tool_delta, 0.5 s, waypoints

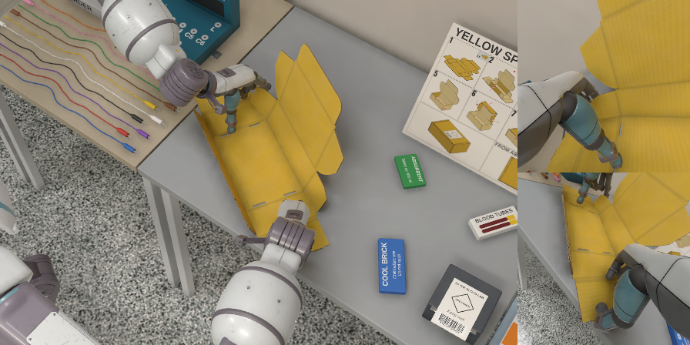R 67 1473 768, 2 100 1, 23 -2 97, 34, tips 21 21 139, 23 96 142, 8 54 93. L -25 1433 1119, 25 97 3, -61 18 -77, 87, tips 21 14 152, 20 -131 152, 8 -55 93. Base. Camera 1483, 0 84 54, 100 0 0

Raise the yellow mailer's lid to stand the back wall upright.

R500498517503501500506t501498501i498508502m500500499 L501510527512503503498t500500500i502504502m500500500 B500500500
